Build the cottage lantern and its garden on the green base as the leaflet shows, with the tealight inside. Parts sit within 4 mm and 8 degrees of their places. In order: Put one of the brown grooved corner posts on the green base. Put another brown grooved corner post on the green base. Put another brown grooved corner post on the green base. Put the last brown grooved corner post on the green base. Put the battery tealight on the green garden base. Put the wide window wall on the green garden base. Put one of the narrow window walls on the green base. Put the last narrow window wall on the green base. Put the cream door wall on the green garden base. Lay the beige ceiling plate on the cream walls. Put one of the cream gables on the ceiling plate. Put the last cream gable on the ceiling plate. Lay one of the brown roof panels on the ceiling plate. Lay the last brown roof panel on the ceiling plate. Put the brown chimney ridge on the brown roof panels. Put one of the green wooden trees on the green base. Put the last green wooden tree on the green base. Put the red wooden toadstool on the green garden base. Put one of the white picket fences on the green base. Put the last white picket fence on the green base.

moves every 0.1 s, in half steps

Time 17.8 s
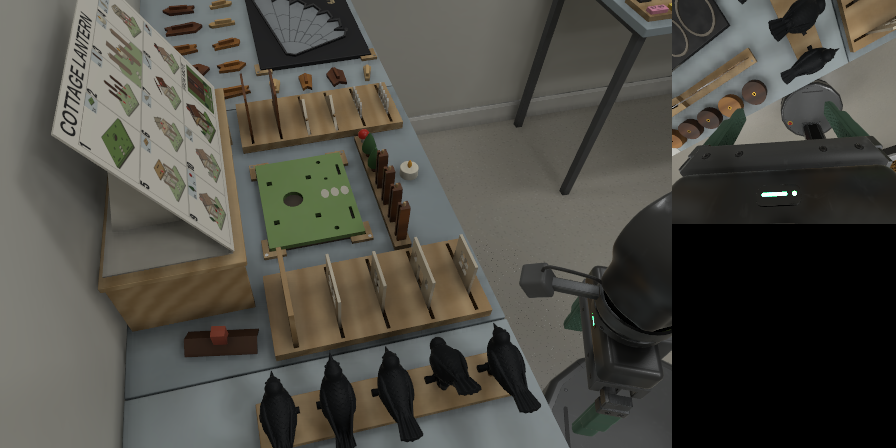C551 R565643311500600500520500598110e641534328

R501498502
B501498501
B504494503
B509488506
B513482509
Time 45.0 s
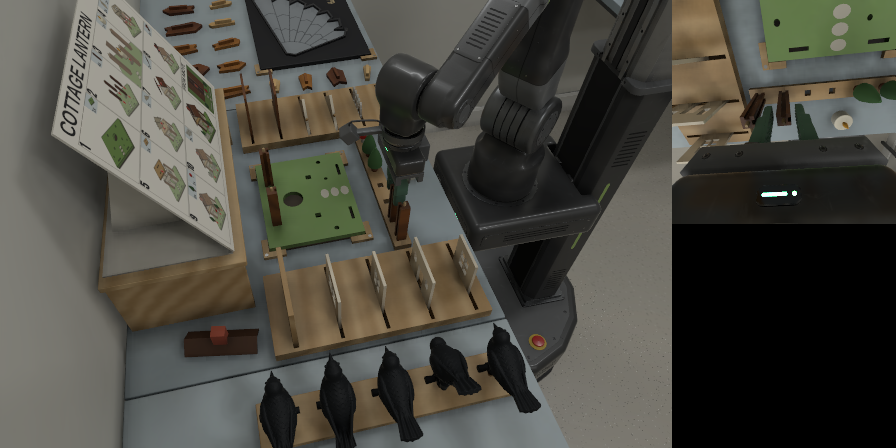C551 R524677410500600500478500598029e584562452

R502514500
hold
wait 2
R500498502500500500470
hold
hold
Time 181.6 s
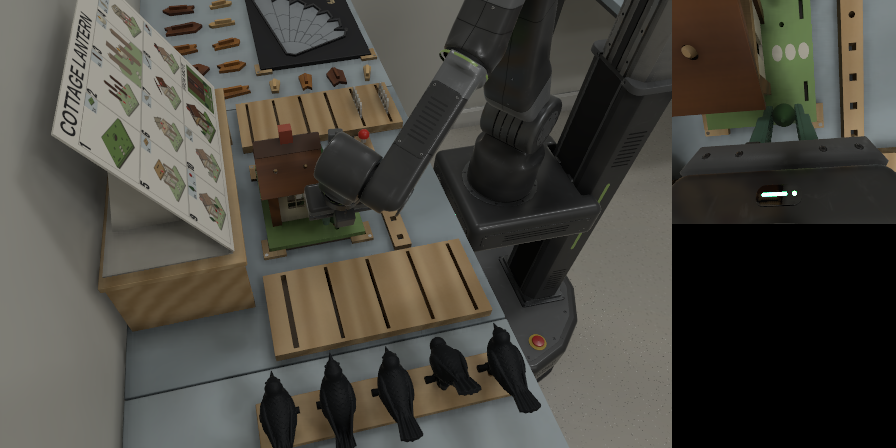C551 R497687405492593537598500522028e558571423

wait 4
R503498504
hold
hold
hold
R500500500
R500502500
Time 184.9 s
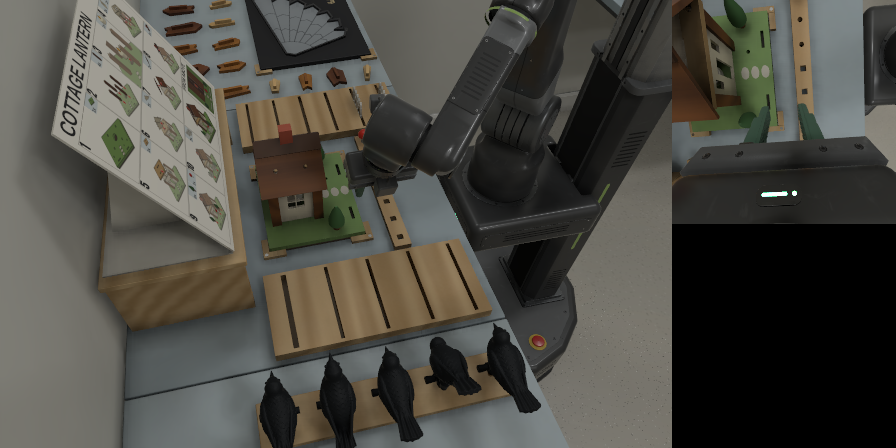C551 R514675414491592538597500522038e573564436

R517500615504500499500
R500500622504500501500
R492498622504500501500
R488498622504500501500
R488500620504500501500
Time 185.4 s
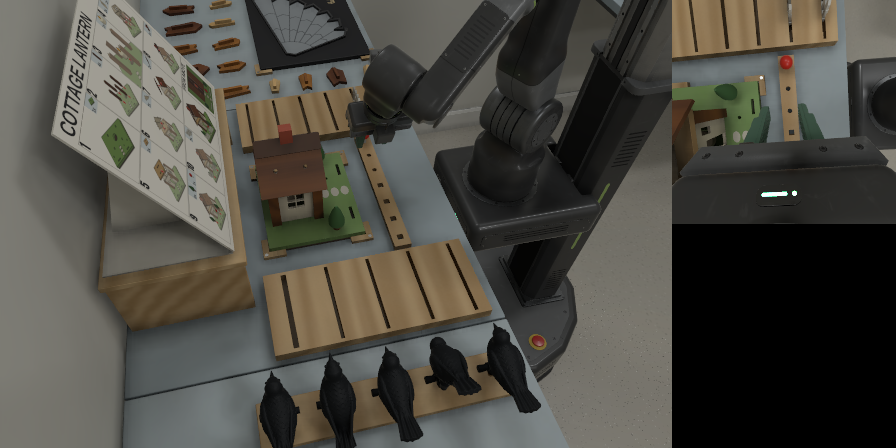C551 R514675447491591541597500522038e582562451

R489510604504500501500
R491524581504500501500
R493534550504500501500
R496536523
R499524506
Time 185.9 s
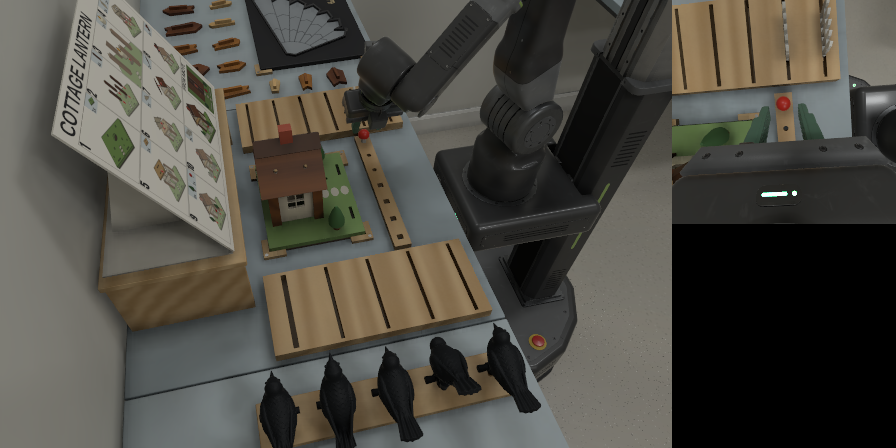C551 R512682462490590543597500522038e579562452

R500510500
hold
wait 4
R498500500
hold
hold
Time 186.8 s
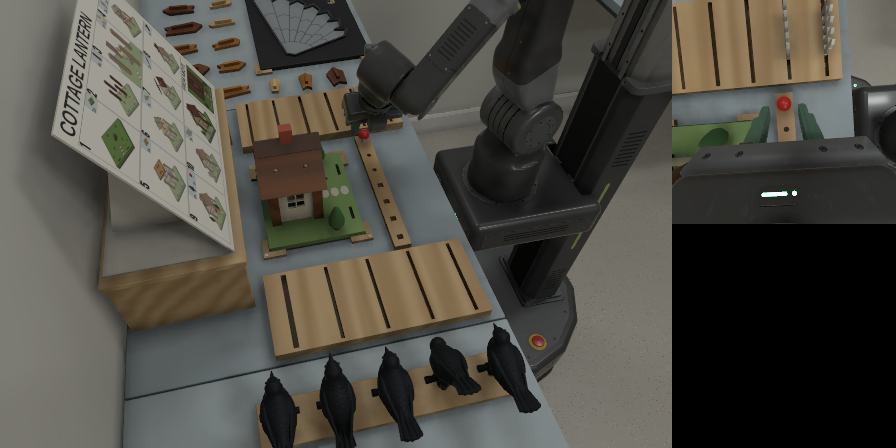C551 R512682462490590543597500522038e577562451

hold
R500518508
R497534515
R495538517
R497532515
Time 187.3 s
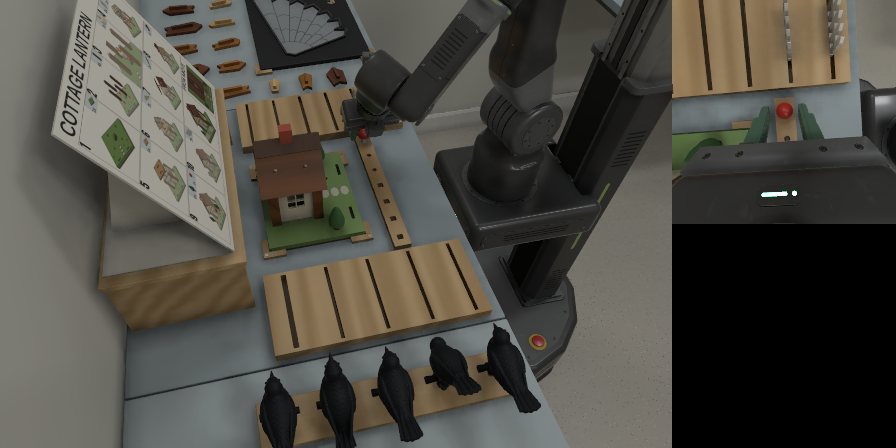C551 R511689465490590543598500522038e571563449

R500518508
hold
hold
R500500500500500500461
hold
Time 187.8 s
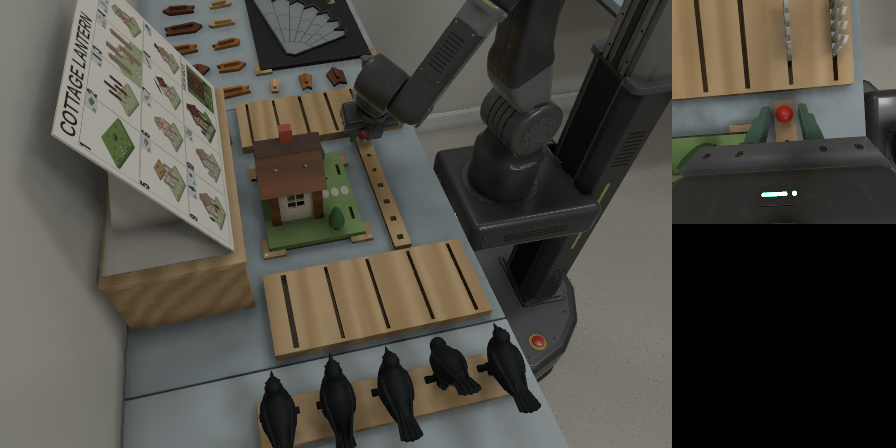C551 R511691466490590543597500522038e569563448

hold
hold
hold
hold
R502496500
R502480500
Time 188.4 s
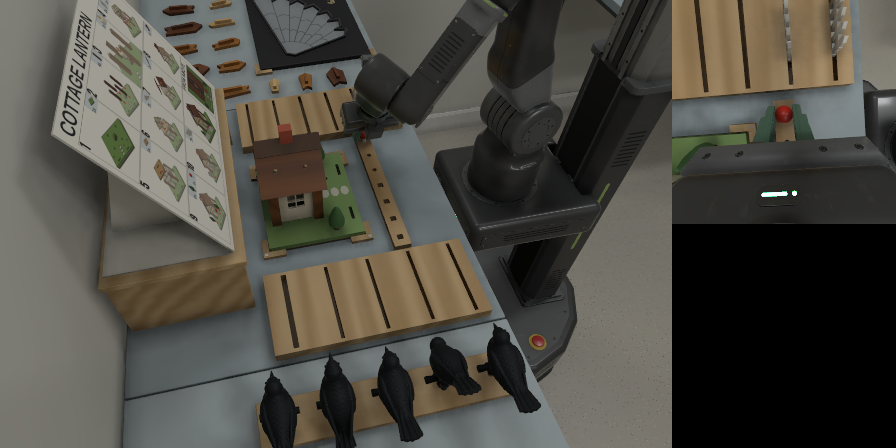C551 R511690466490590543597500522022e569563448

R500466498500496500500
R498466488500482500500
R496474476500468500500
R493486461500450500500
R490496449500436500500
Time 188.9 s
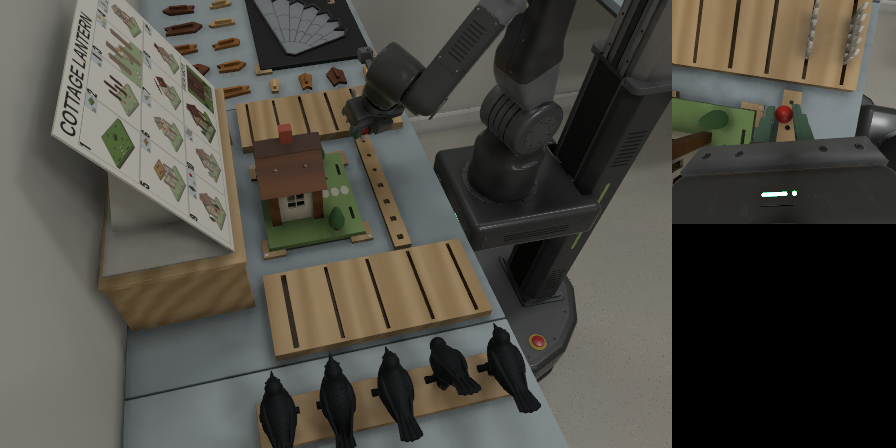C551 R510683459478590538586500550022e579562452

R489500443500428500500
R487500439500426500500
R482500438498426500500
R476500439498426498500
R461500446500428500500
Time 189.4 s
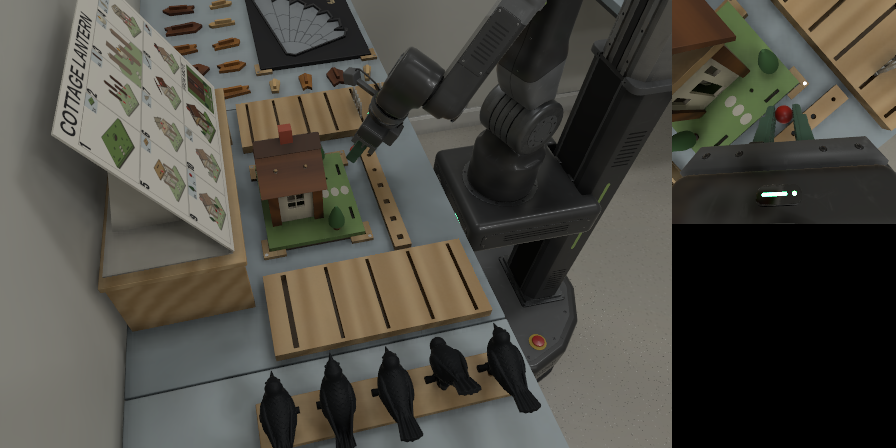C551 R505683443459590515534500594022e584561454

R449500455500434500500
R441502466498446500500
R439502477498460500500
R457510486500476500500
R479518494502488500500
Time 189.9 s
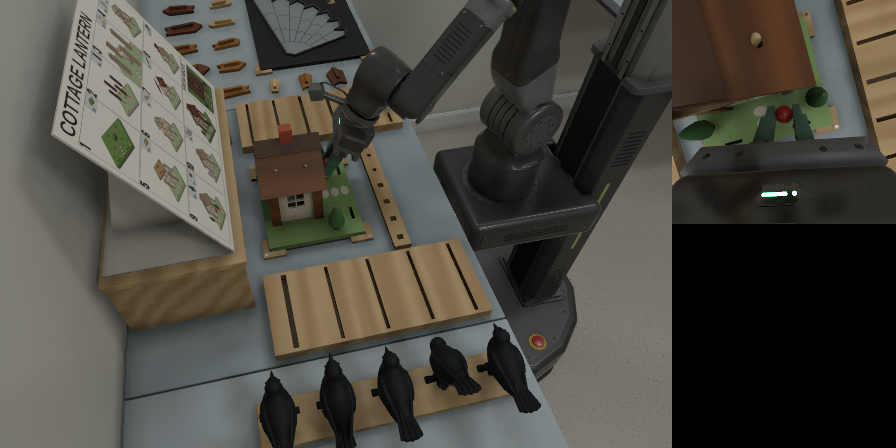C551 R491685435456590498496500600022e575562450

R494512499
R500504500
hold
hold
hold
R500502502500500502500
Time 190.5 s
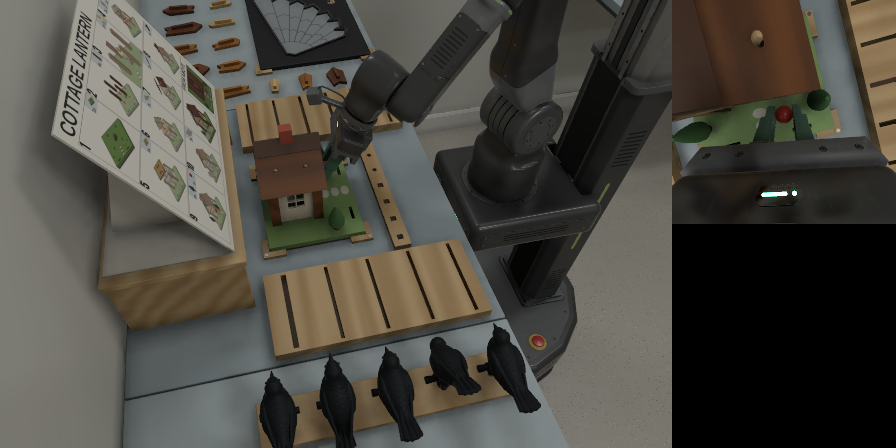C551 R490686435456590498495500600022e573563449

R500504502
R500508502
R500510500
R500510500
R502512500
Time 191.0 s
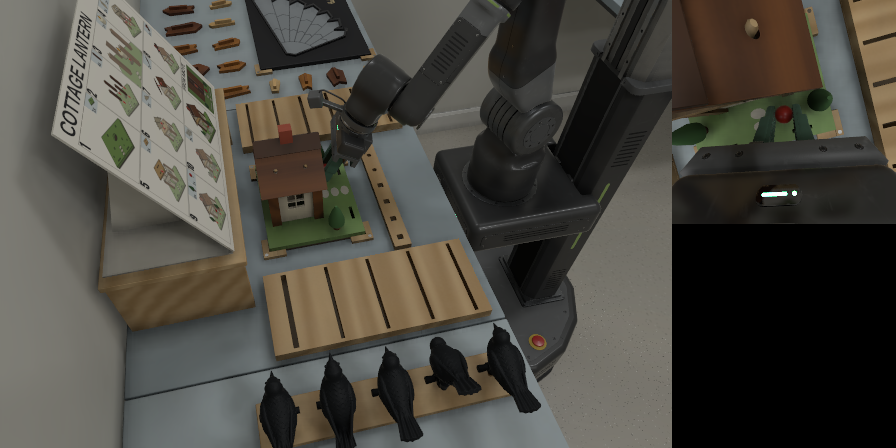C551 R490689436456590498495499600022e570563448

R502510500
hold
hold
R500502502500500500510
hold
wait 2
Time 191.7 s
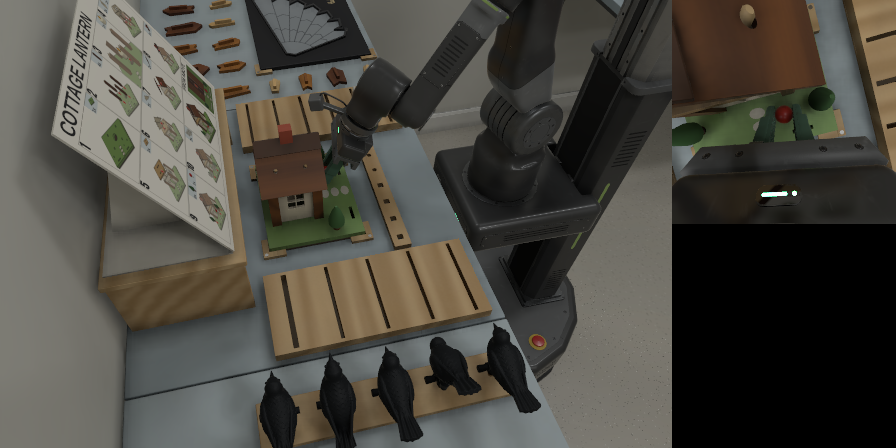C551 R491690435455590498495500600022e569564447

R500502500500500500500
hold
R502492502
R511476502
R515458503
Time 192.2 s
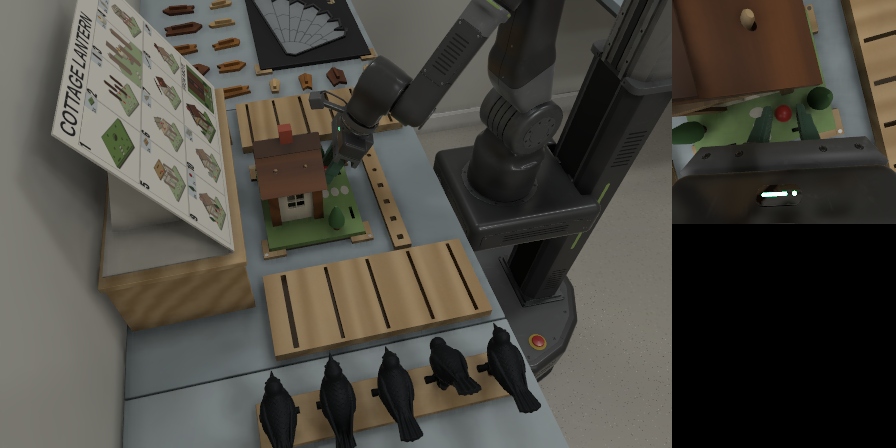C551 R491688436455590498495500600032e572563449

R514442508500506500500
R512442522500516500500
R516460554500538500500
R522482583500560500500
R527494599500572500500
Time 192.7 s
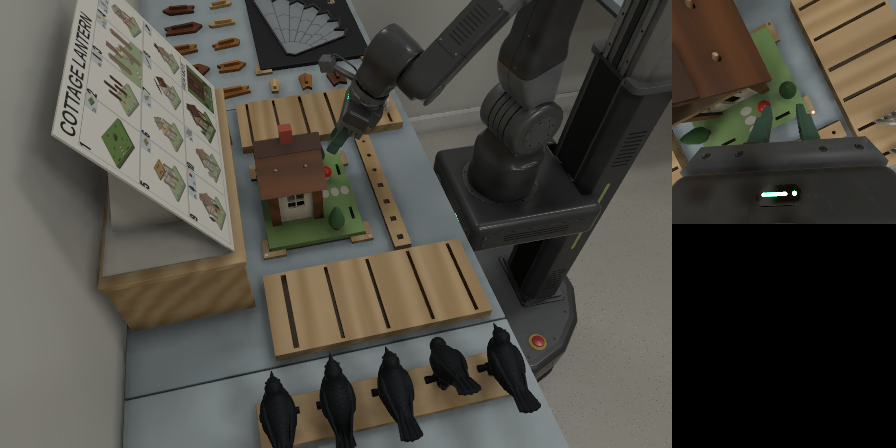C551 R496676447456589510522500598032e586561456

R528500605500578500500
R530500606500580500500
R532500604502580500500
R531500602502578500500
R530502594500572500500
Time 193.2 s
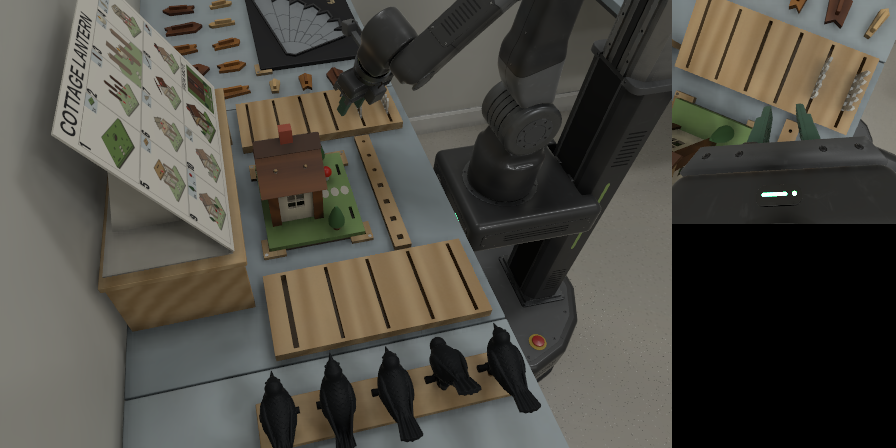C551 R504676475474590536582501558032e586561456

R527502580500562500500
R522504563502548500500
R514514540502530498500
R506520519502516500500
hold
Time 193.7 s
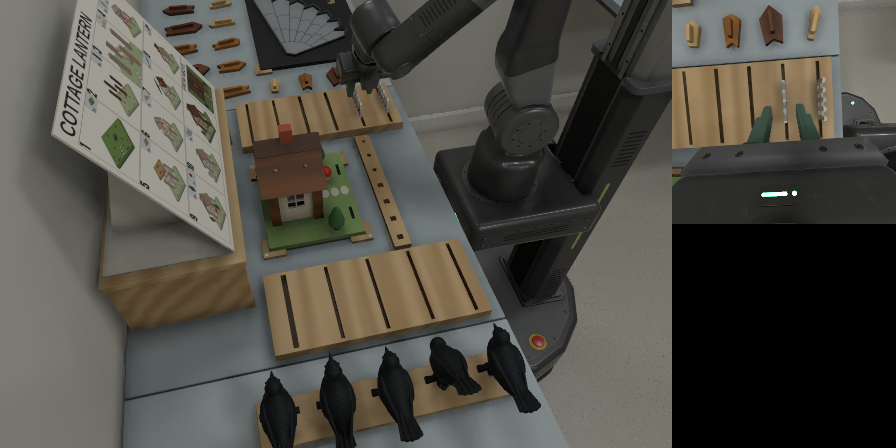C551 R509679489490590542597500523032e579562456

hold
R502500500
hold
R500500500
hold
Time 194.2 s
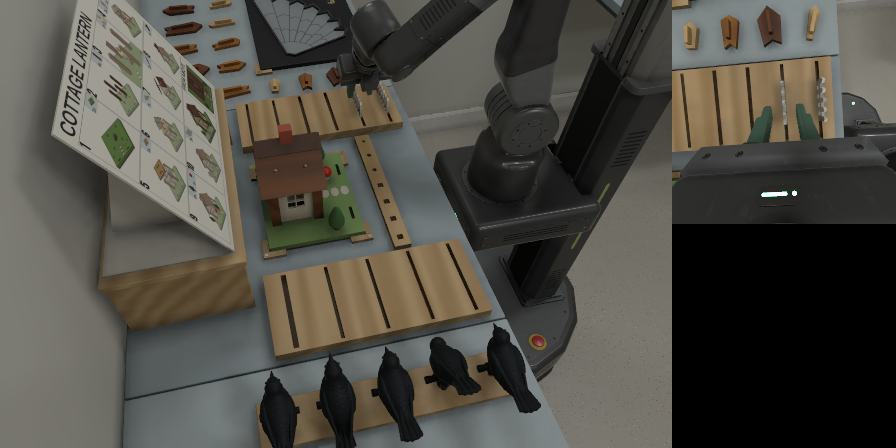C551 R509679489490590543597500523032e579562456

R498506502
R498520509
R497532515
R497534515
R496528513500500498500
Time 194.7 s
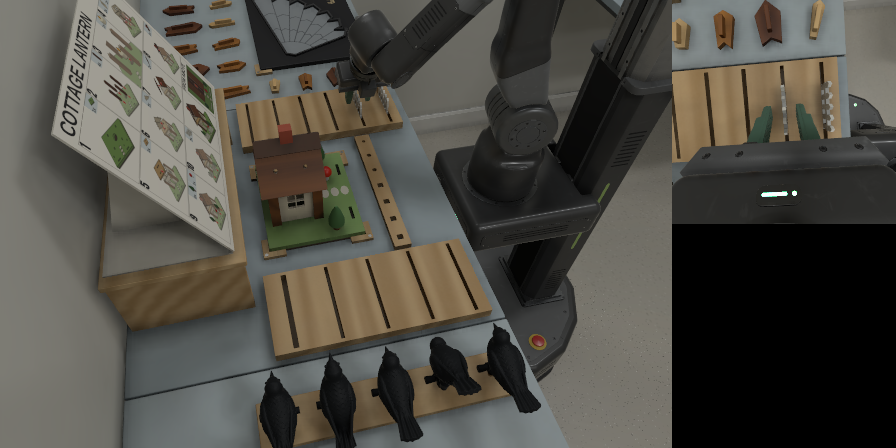C551 R508686492490590543597500523032e572563456

R499514506
hold
hold
R500500500
R500500500500500500467
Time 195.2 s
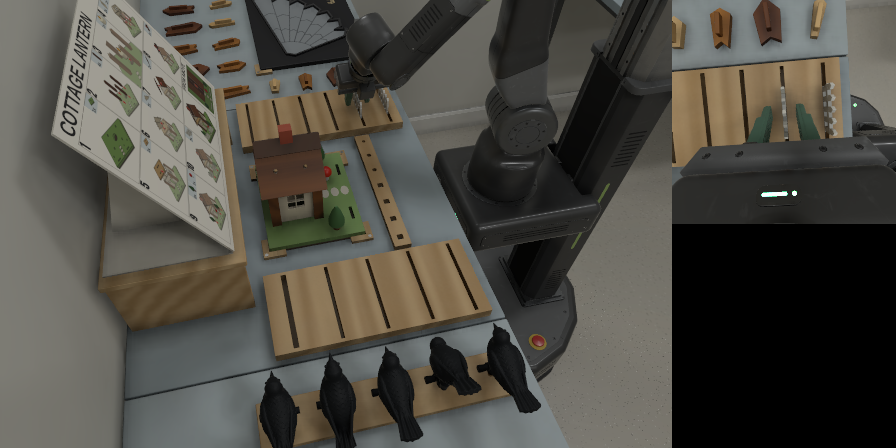C551 R508687493490590543597499523032e569563456

hold
hold
hold
hold
hold
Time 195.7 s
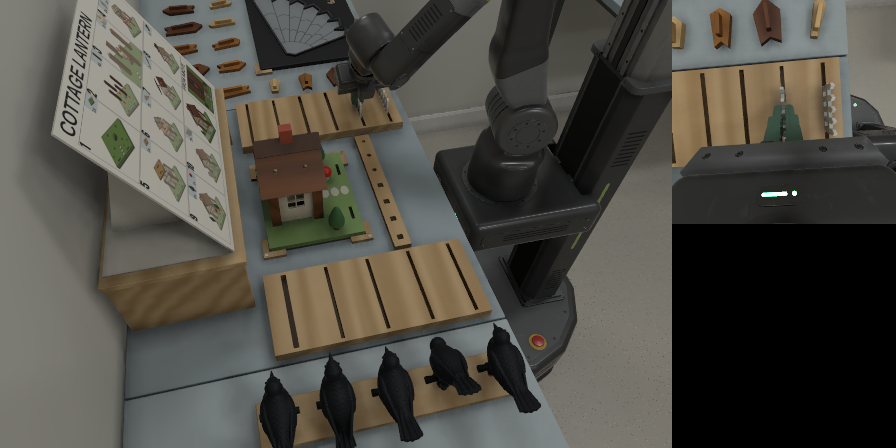C551 R508687493491590543597499523004e569563456

hold
R500486500
R500466498
R503462481
R504470457
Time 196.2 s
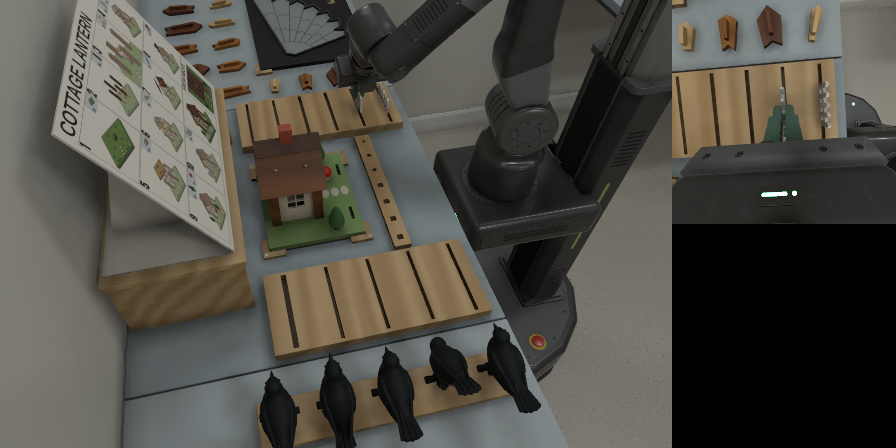C551 R508681490490590543597500523004e575562456

R507482428
R510494402
R512500390
R512502388498502500500
R511502386
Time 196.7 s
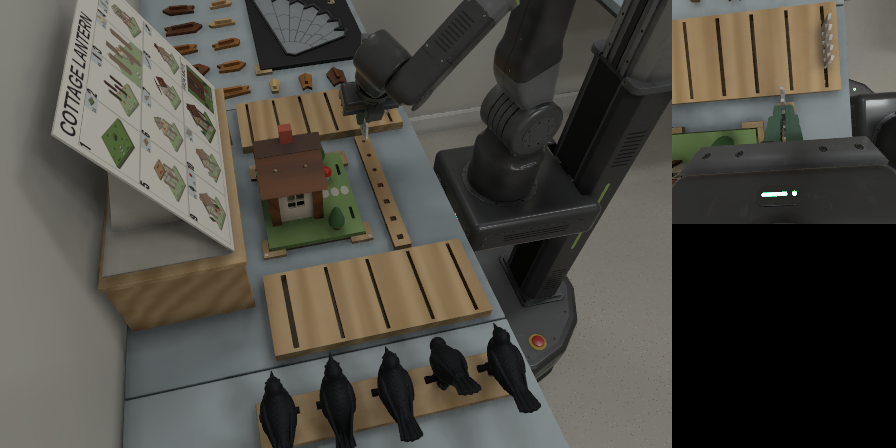C551 R511679463490589544598500522004e579562453

R511502386
R511500386
R511500386
R509502386
R505502387
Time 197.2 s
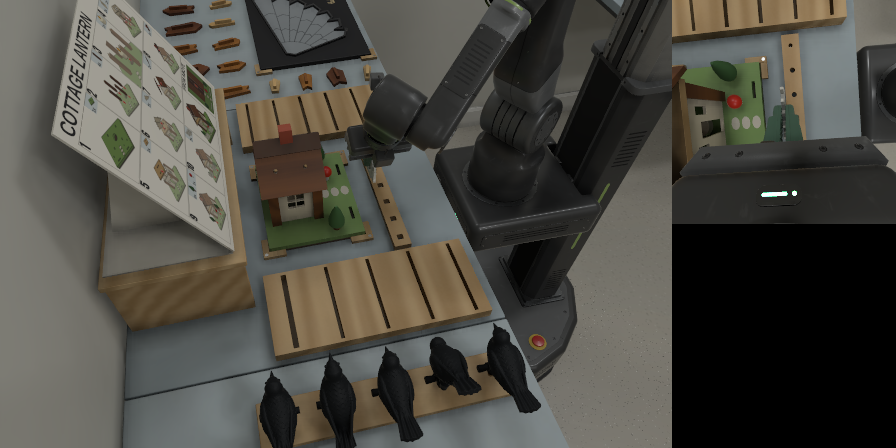C551 R514679432490590543598500522004e575563444

R497502397
R487502411
R470502436
R455504464
R458510483
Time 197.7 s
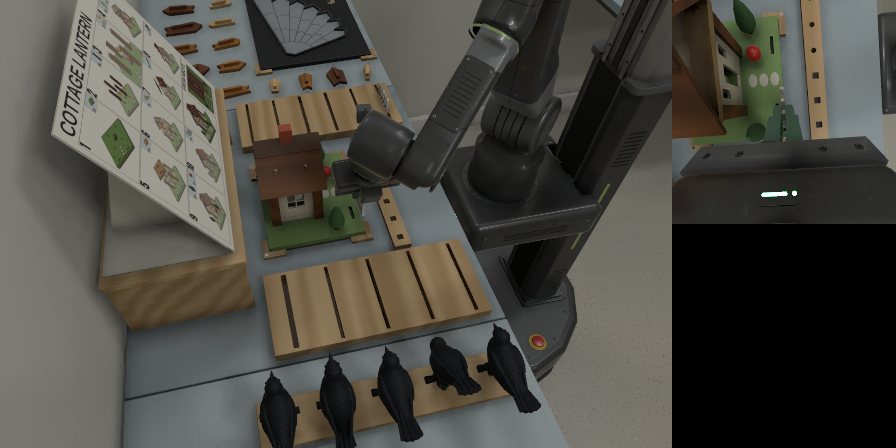C551 R506680414491590543598500522004e567567431

R475518495
R492516500
R498508500
hold
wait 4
R503498504
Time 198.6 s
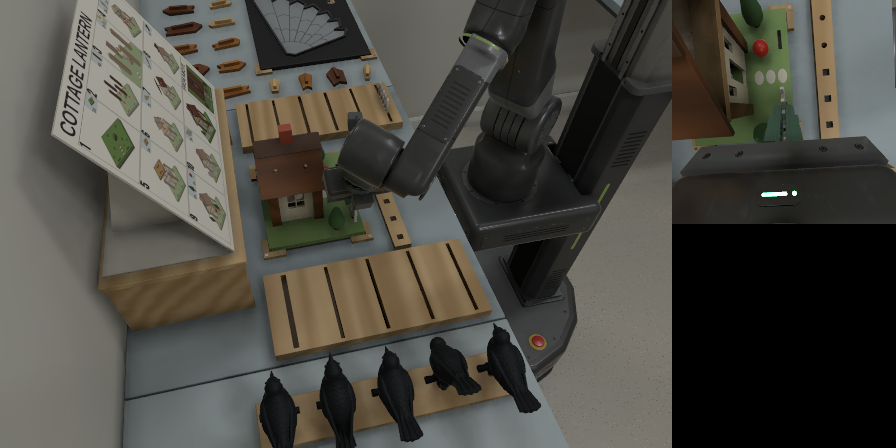C551 R504683413490590543598500522004e564568428

hold
hold
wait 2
R500502500
R500506500
R500508502
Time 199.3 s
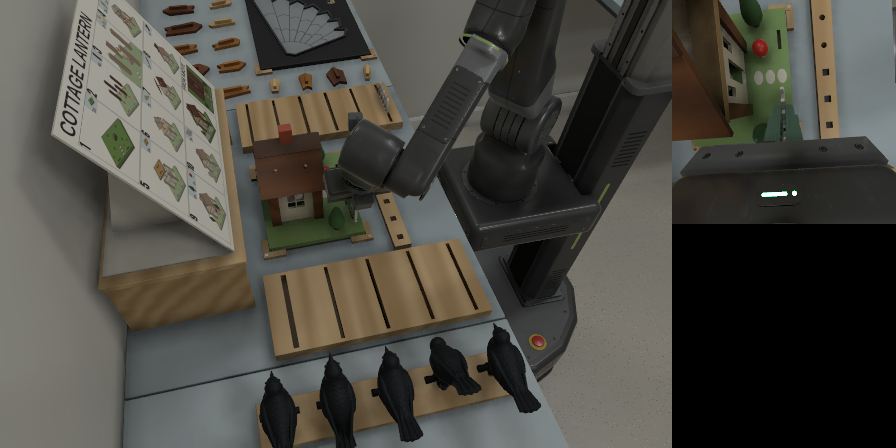C551 R504684413490590543598500522004e564568428

R502510502
R502510502
R500510502
R500508502
hold
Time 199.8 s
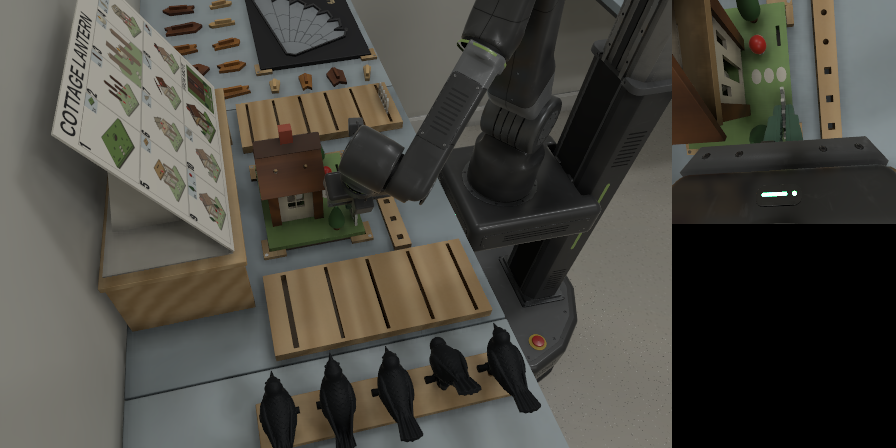C551 R504686414490590543598500522004e562569427

hold
R500500500500500500512
hold
hold
hold
R502498502
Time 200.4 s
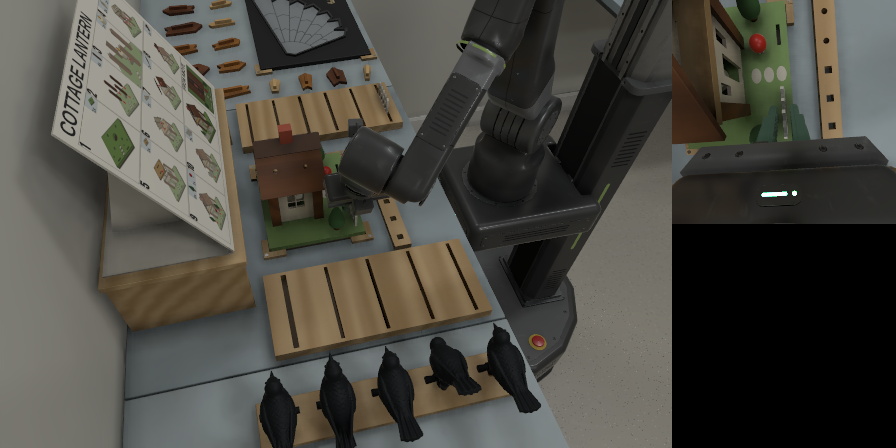C551 R504687413490590543598500522016e562569426

R503480495
R504462489
R506454501496500499500
R509456525491500498500
R514474563483500495500
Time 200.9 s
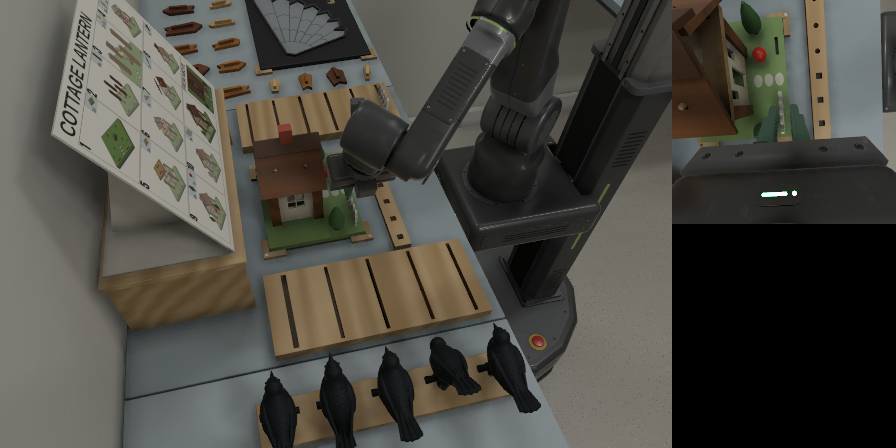C551 R506677416491592538597500522016e568566433

R517492592475500495500
R523500610468500494500
R525500613466500492500
R524500616468500492500
R523500614468500492500
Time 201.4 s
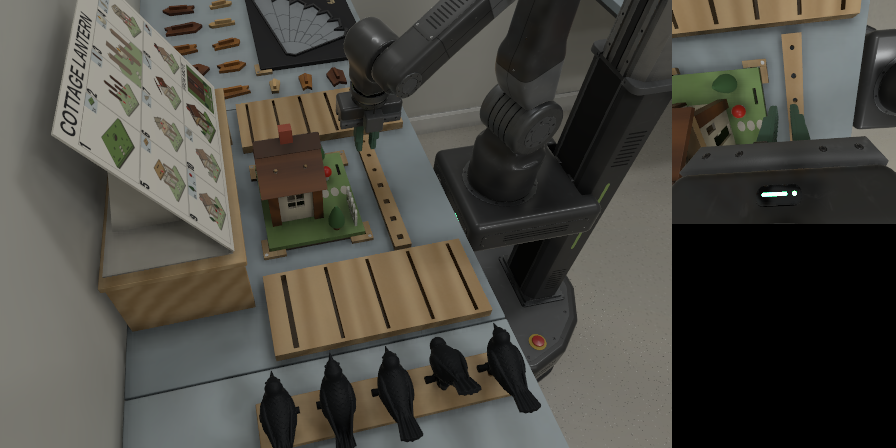C551 R512677446498600509597500522016e582562454

R523500612468500494500
R523500612470500493500
R523500610470500491500
R520498608470500491500
R521498610470500491500
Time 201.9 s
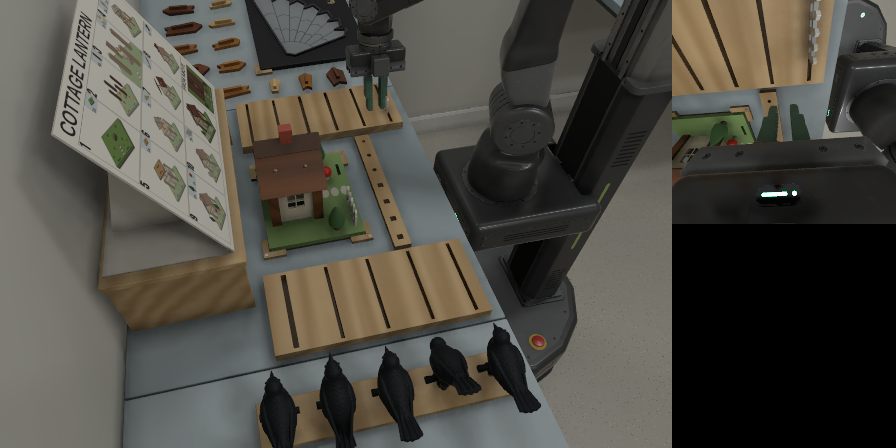C551 R518677475504598479598501522016e583562457

R523498612470500491500
R521500602472500493500
R518500586476498492500
R511508561484498493500
R506518533493500495500
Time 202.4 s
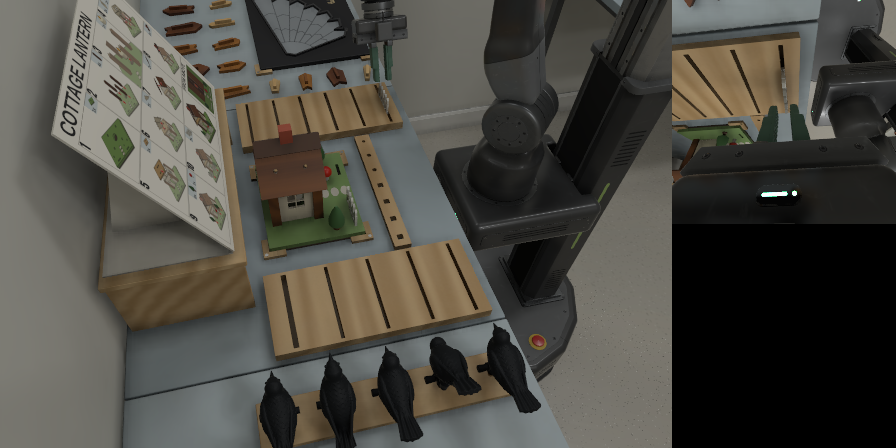C551 R523678498509590458597500522016e567564470

R503516514498500498500
hold
hold
R502500498
hold
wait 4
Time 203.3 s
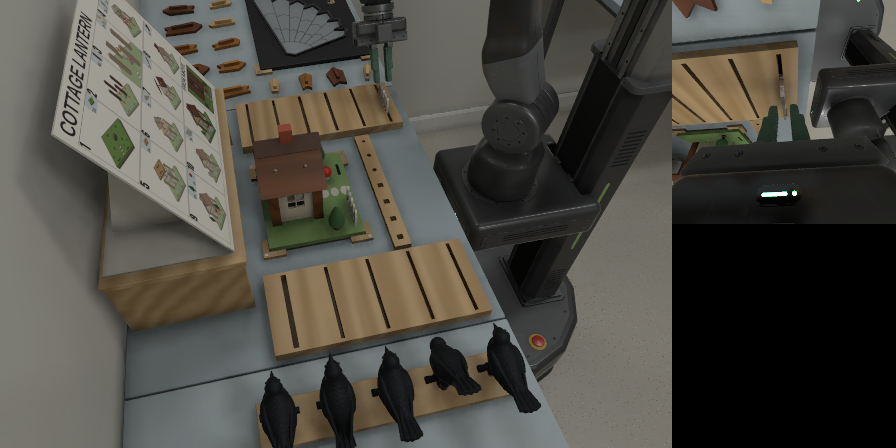C551 R523679499510590458597500522016e565565472

R499500496
hold
hold
R504516491
R505532483
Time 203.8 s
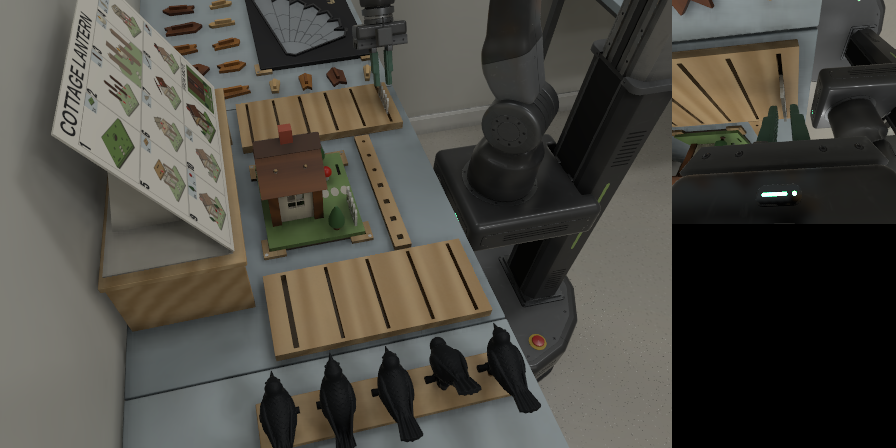C551 R523682498510590457597500522016e564565473

R505534481
R503528483
R502516489
hold
R502500500
hold
R502500500500500500484
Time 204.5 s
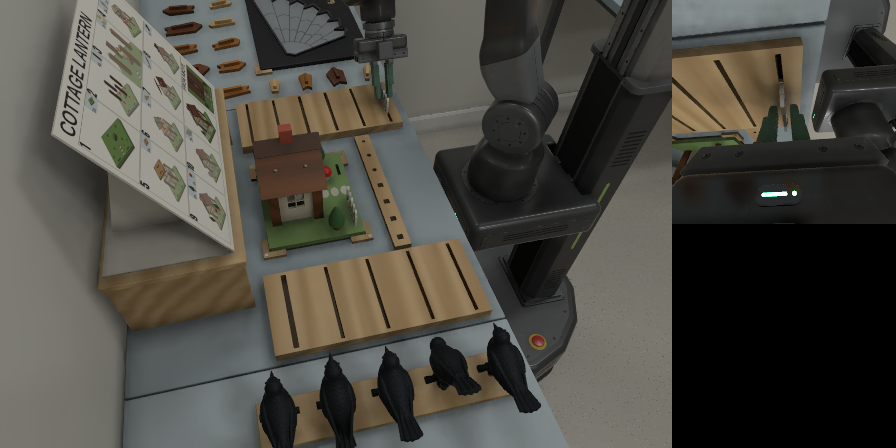C551 R524687495510590458597500522016e562566474

hold
hold
R500498498
hold
hold
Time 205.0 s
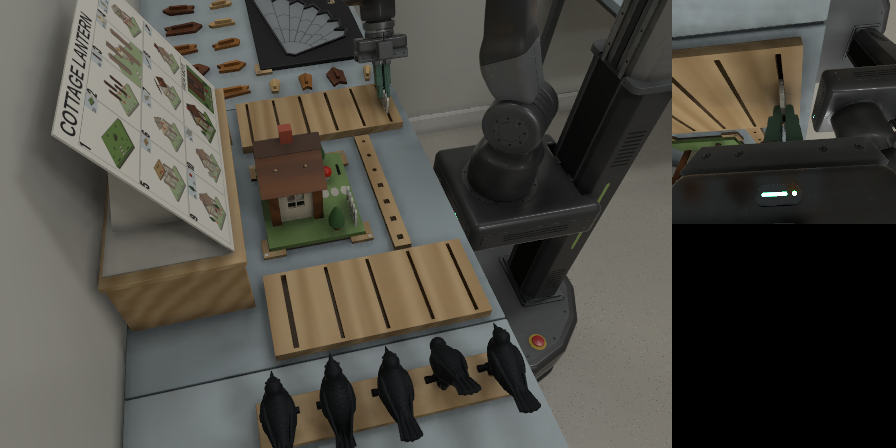C551 R524687495510590457597500522004e562566474

R502496498
R502480498
R499464494
R493464473
R486474448
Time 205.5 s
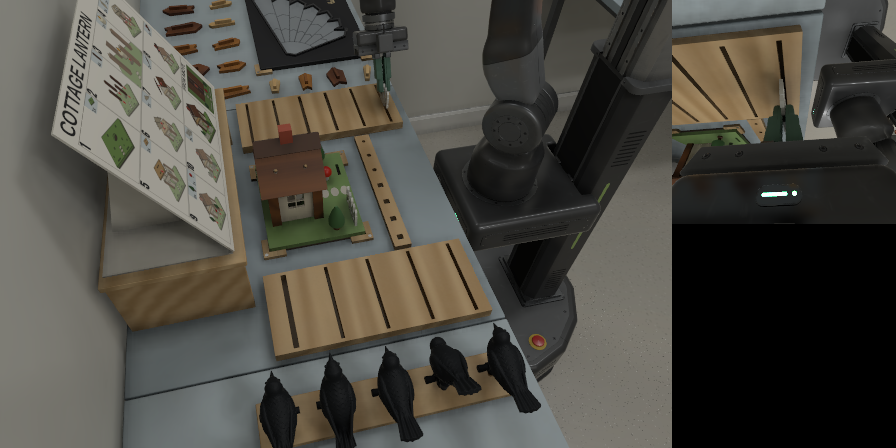C551 R523681493510590458597500522004e566565470

R479486420
R473496401
R469500390
R469498388
R467498390
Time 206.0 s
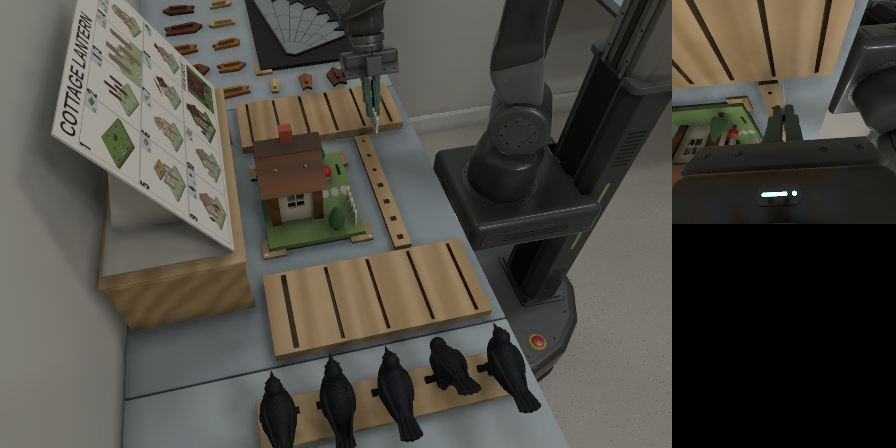C551 R516680467510590458597499523004e571563461

R464498393
R459500402
R454500415
R447502443
R445504468
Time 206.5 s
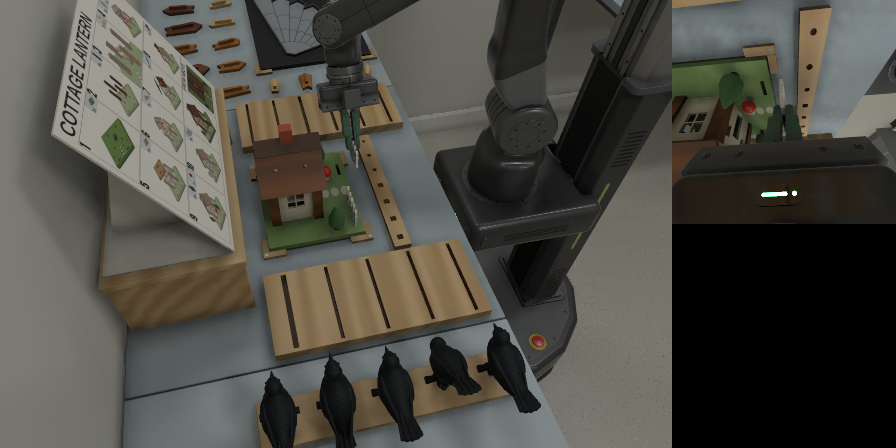C551 R504680443510590458597500523004e566564456

R459512485
R479520494
R494514499
R500504500
hold
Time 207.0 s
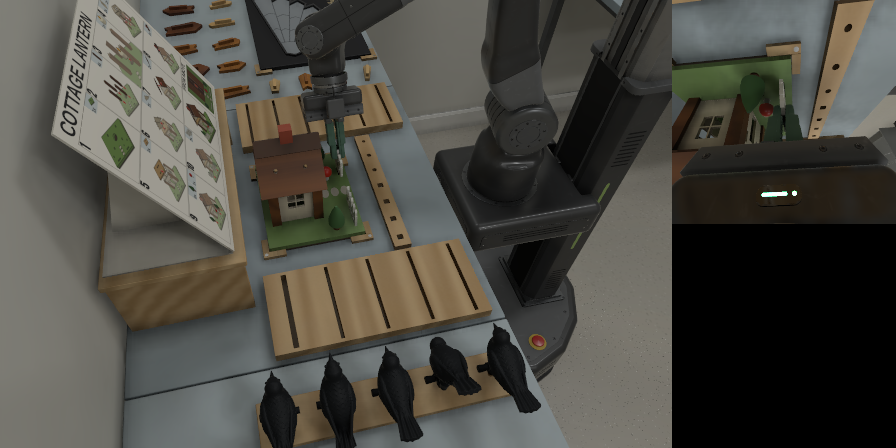C551 R498683441510590457597500522004e559565455

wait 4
R502500502
hold
hold
R500498500
hold
R500502500
R500506502
R500508502
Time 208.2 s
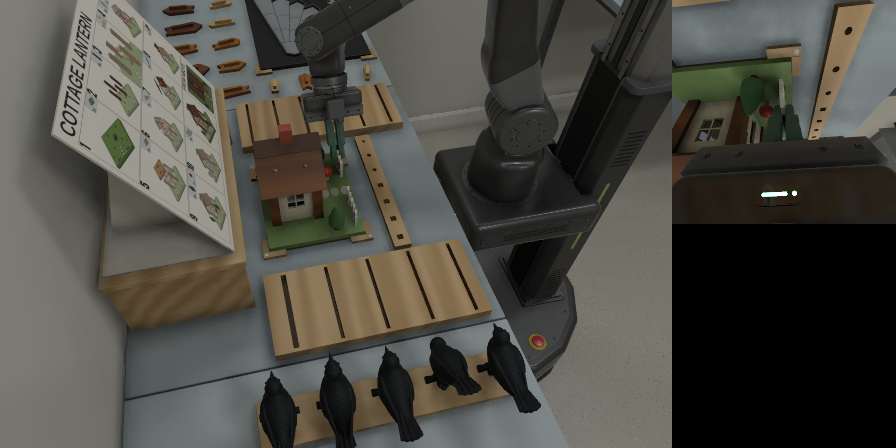C551 R498684442510590457597500523004e558566455

R502508500
R502510500
R502510500
R500510500
hold
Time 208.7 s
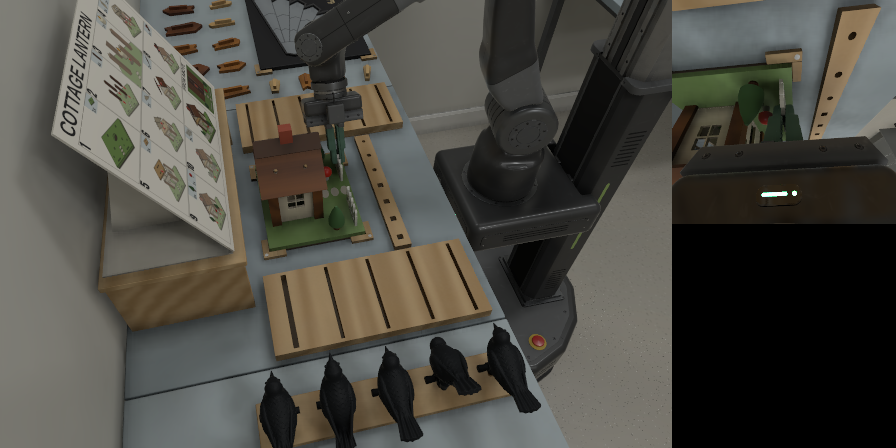C551 R498686442510590457597500522004e556566455

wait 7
R502500500500500500510
R502500500500500500509
hold
hold
hold
R500498500
R500490502
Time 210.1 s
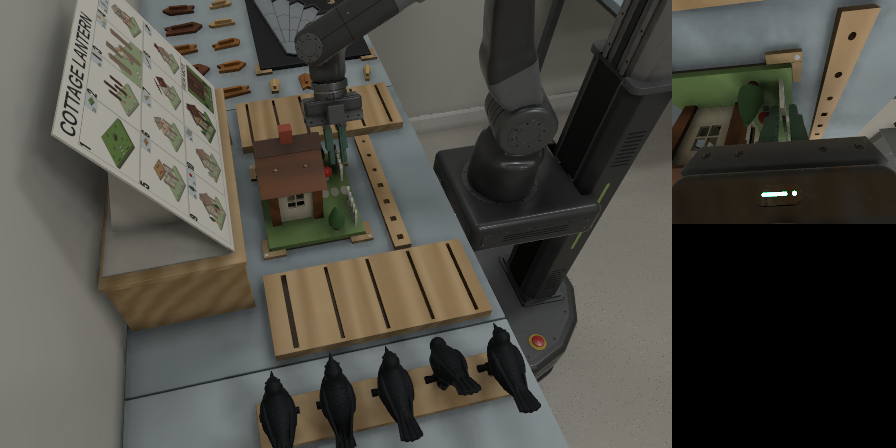C551 R498686442510590457597500522013e556566455

R500476510
R504464522
R516460534
R523464538
R522474530
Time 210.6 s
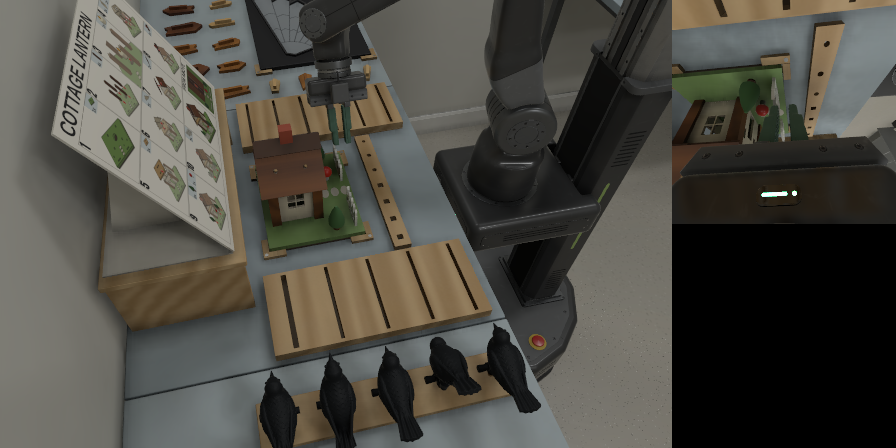C551 R500678448510590457597500522013e564564457

R516484519
hold
hold
hold
hold
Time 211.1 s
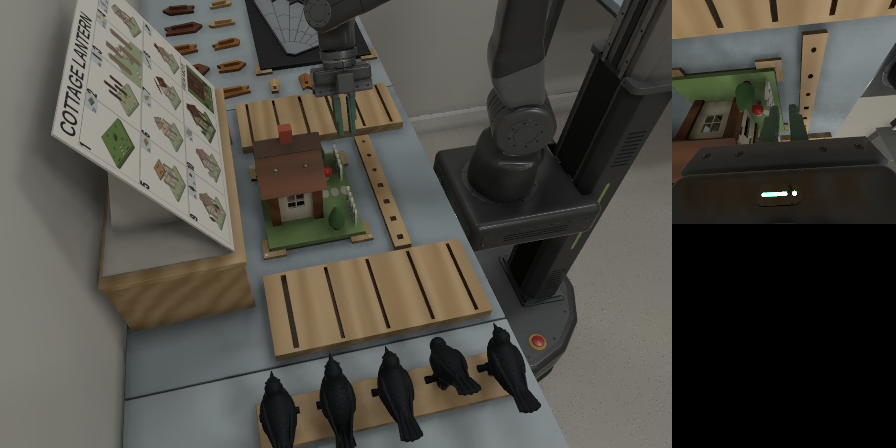C551 R502676451510590457597500522013e566564458

R502498500
R504494509498500500540
R507488529494500499540
R510478553489500496540
R513468579483500495540
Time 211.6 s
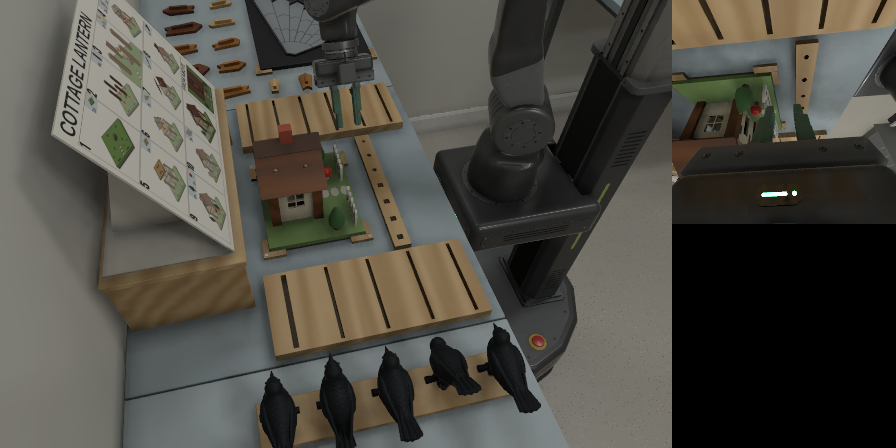C551 R504673457511588453597500522036e566564460

R515464591481500495534
R516466587483500495500
R513472571487500496500
R510480551489500498500
R508486531493500497500
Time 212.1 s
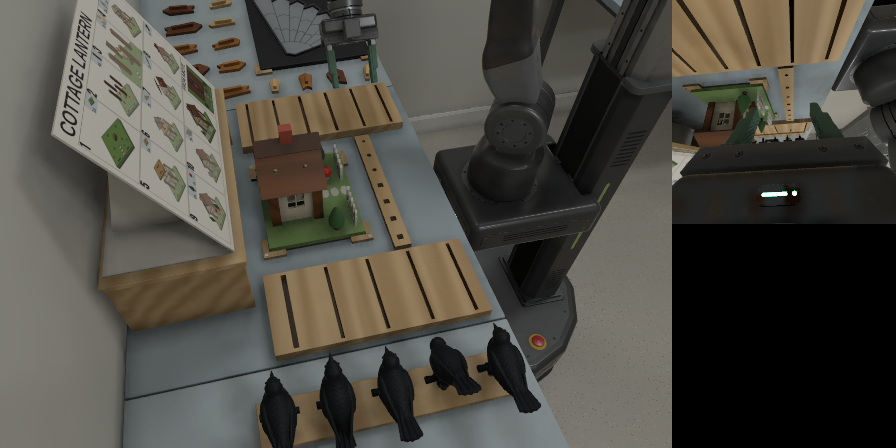C551 R507665478513579441598500522070e562565468

hold
hold
hold
hold
hold
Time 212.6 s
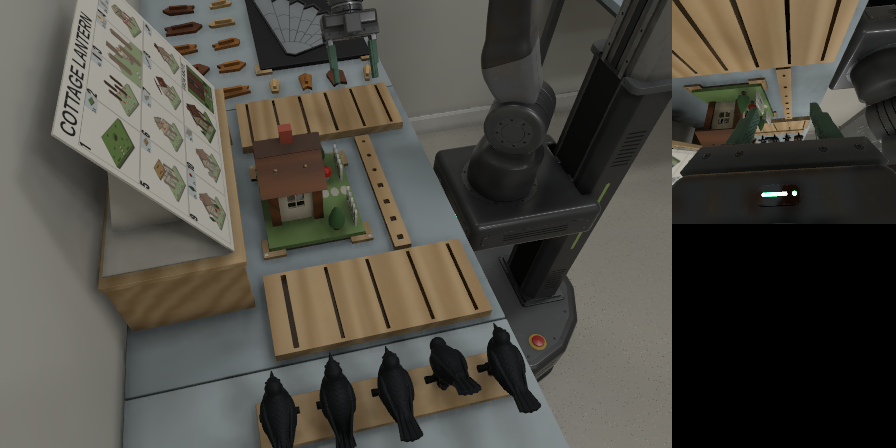C551 R507664479514579440598499522070e562565469

hold
hold
hold
hold
hold
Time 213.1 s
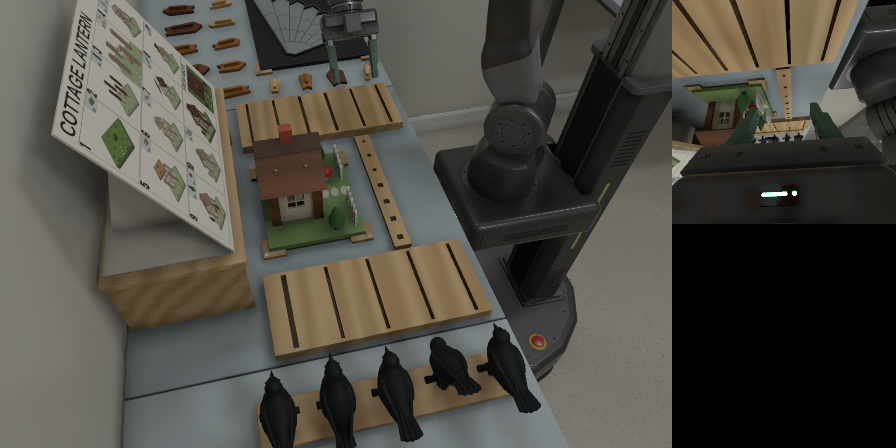C551 R507664479514579440598499522070e562565469

done
